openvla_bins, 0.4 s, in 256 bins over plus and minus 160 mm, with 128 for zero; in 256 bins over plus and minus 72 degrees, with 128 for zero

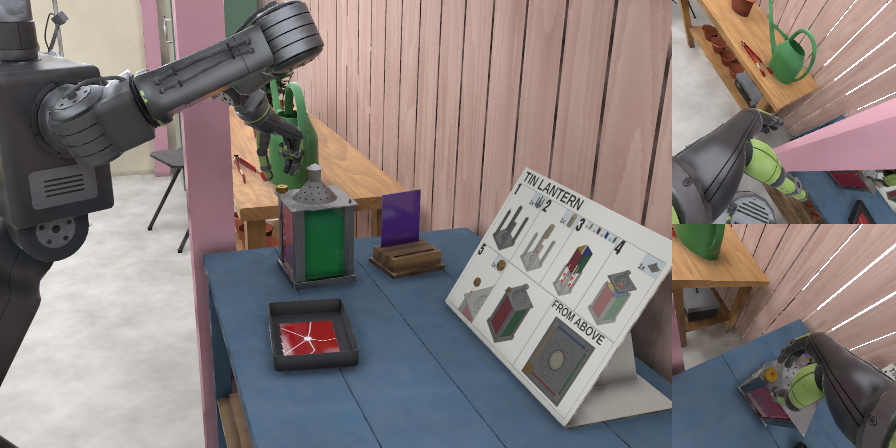R -117 -110 1491, 2 93 36, 73 -26 63, 37, tips 14 21 124, 24 73 125, 7 73 125, -10 41 59, -22 40 52. L -507 -285 1648, 78 58 -23, -26 -4 -96, 96, tips 15 12 123, 21 -106 124, 4 -106 125, -13 -107 122, -28 -104 102. Base. Camera 1427, 0 -94 -34

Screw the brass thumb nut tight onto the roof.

108 97 84 139 130 122 107 128 128 128 127 128 129 128 128 128 128 128 131 128 127 129 128 128 128 128 128 128 255 128 128 128 128 128 128 128 128 128 128 128 128 128 128 128 128 128 128
